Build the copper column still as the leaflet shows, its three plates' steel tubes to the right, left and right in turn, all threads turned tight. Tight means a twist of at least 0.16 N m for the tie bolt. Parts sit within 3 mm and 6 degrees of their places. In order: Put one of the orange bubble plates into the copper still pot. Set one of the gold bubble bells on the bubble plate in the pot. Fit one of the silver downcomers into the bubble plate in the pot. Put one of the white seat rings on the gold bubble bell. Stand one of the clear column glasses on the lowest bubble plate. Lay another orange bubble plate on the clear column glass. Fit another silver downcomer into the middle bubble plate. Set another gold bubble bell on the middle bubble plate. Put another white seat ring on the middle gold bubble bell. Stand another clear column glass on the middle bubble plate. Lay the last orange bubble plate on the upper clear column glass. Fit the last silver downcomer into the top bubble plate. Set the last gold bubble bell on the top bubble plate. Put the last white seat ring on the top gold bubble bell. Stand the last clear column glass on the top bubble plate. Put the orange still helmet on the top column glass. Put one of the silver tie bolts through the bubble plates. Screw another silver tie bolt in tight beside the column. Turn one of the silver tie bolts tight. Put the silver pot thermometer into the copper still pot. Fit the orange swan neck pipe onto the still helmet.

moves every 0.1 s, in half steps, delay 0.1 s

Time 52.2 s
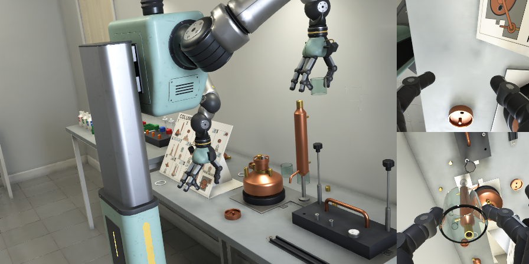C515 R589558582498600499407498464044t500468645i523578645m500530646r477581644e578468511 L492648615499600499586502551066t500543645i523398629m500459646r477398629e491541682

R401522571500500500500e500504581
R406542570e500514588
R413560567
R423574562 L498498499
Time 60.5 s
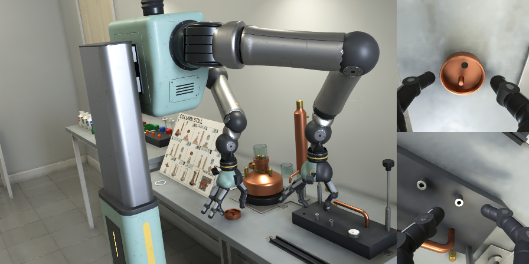C515 R578647545495600502409494541040t500470645i523602629m500528646r477603629e586528486 L513662585498600499586502551066t500543645i523398629m500459646r477398629e510555650

Rt500507498i500498502m500491498r500497503 L497506501
Rt500503500i500501500m500499500r500499500
Rt500501500
Rt500504499i500498501m500495499r500501499
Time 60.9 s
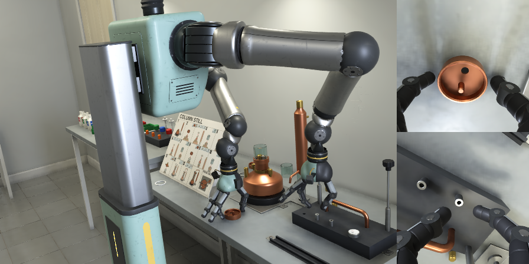C515 R578647545495600502409494541024t500478644i523602630m500519645r477600631e586528486 L512665585499600499586502551066t500543645i523398629m500459646r477398629e509556650

Rt500501501i500499500m500500501r500504497
Rt500501500m500499500
Rt500499501i500502499m500502501 Lt500498500m500503500
Rt500501500m500499500 Lt500495500m500505500
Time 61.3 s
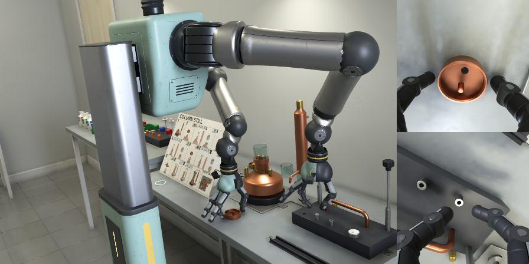C515 R578647545495600502409494541022t500479645i523601630m500519646r477601631e586528486 L513665585499600499586502551066t500543645i523398629m500459646r477398629e509556650

Rt500505499i500499502m500493498r500499501
Rt500501500i500499501m500500501r500500499 Lt500495500m500505500
Lt500495500m500505500
Rm500503501r500501499 Lt500495500m500500501
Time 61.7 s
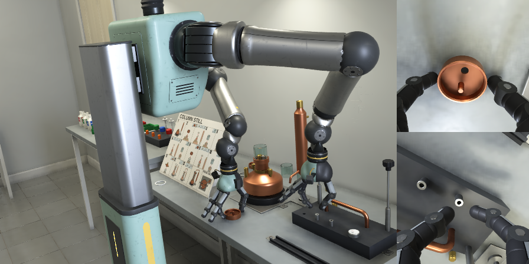C515 R578647545495600502409494541016t500481644i523602630m500515646r477602630e586528486 L513665585499600499586502551058t500539645i523398629m500463646r477398629e509556650

Lt500499500m500501500
Lt500495499i500501501m500509499r500502502
Lt500492498i500504504m500516497r500506505
Lt500489498i500508507m500519496
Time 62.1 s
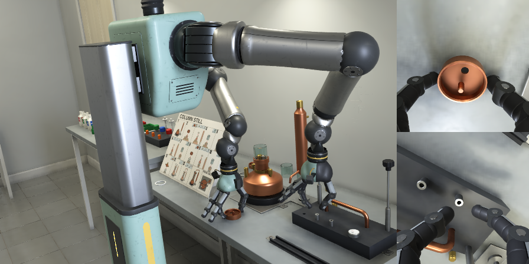C515 R578647545495600502409494541020t500480645i523602629m500518647r477603629e586528486 L513665585499600499586502551054t500536645i523398630m500465647r477398630e509556650

L498494499m500517496r500506505
L497480501t500488498i500507505m500518496r500506505
L496460502i500506505r500507505
L497434508i500505504r500507505e513458516
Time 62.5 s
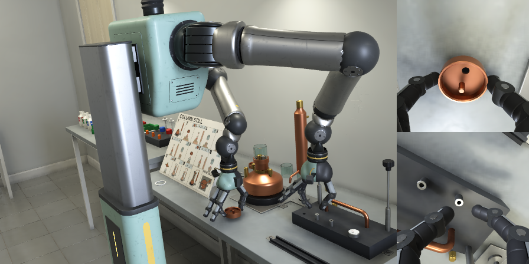C515 R578647545495600502409494541020t500480645i523602629m500518647r477603629e586528486 L512662585499600499586502551053t500536645i523407637m500466646r477406636e510556650

L498412521500498500500i500506504r500507504e514442526
L499400538502494501500i500504502r500507504e505432547
L500394555502492501500i500501500r500506503e499414557
L504394567500490500500r500506503e494390561
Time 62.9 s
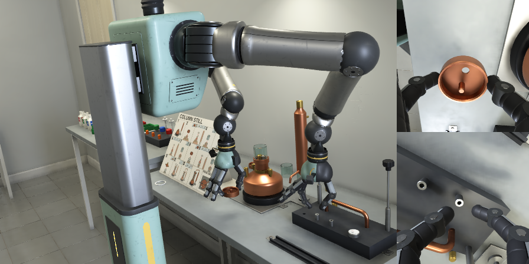C515 R578647545495600502409494541020t500480645i523602629m500518647r477603629e586528486 L513643591499600499584501554053t500536645i523416643m500466646r477414641e512544657

L508396575500488500500r500505503e478390570
L514400574499488502500r500505502e463398567
Re501502503 L525402571499488502500e462388554
L540402562500488500500e461394537
